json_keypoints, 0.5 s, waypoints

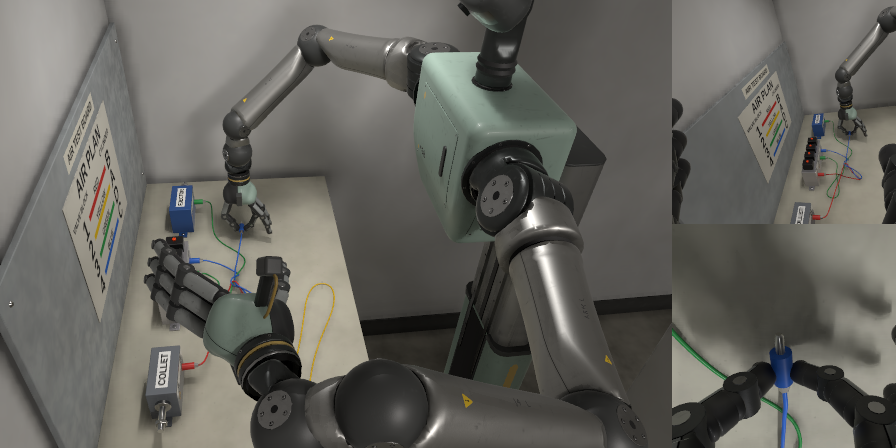R 504 -409 922, 1 10 -99, -100 4 -1, 8, tips 0 -15 144, 23 78 145, 0 11 146, -23 78 145. L 511 359 1484, 28 -96 -10, -91 -23 -34, 126, tips 0 76 145, 23 -74 147, 0 -74 147, -23 -74 147. Base. Camera 472 839 1939, -15 -76 -63, -99 15 5
{"right": {"points": [503.2, -421.3, 1041.1, 518.5, -409.8, 921.8, 490.4, -408.7, 921.7], "thumb": [0.0, -14.5, 144.3], "index": [23.0, 77.5, 145.3], "middle": [0.0, 11.3, 146.2], "ring": [-23.0, 77.5, 144.9]}, "left": {"points": [477.2, 473.2, 1496.0, 444.1, 341.8, 1459.2, 577.2, 375.5, 1509.1], "thumb": [0.0, 75.7, 144.9], "index": [23.0, -74.1, 146.5], "middle": [0.0, -74.1, 146.5], "ring": [-23.0, -74.1, 146.5]}, "base": [0.0, 0.0, 0.000]}

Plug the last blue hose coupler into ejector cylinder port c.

{"right": {"points": [493.2, -470.8, 1037.6, 501.6, -459.1, 918.1, 481.6, -458.2, 918.4], "thumb": [0.0, -0.8, 138.0], "index": [23.0, 77.4, 145.4], "middle": [0.0, -10.7, 134.7], "ring": [-23.0, 77.4, 145.0]}, "left": {"points": [476.9, 473.0, 1496.1, 443.9, 341.5, 1459.3, 576.9, 375.2, 1509.3]}, "base": [0.1, 0.0, 0.000]}
